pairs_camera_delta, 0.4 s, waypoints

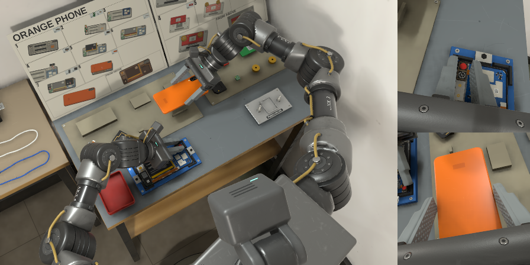R -53 -129 1318, -68 62 38, -52 -78 35, 76. L -66 39 1301, 64 -8 76, 52 78 -35, 18. Base. Camera 1217, 5 -43 -90

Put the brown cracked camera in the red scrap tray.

R: position x=+0 y=+0 z=+0 rotation rx=+0.0 ry=+0.1 rz=+0.1 grip=-10 | L: position x=+0 y=+1 z=+1 grip=-18 | base forward=+0 left=+0 turn_left=+0.0
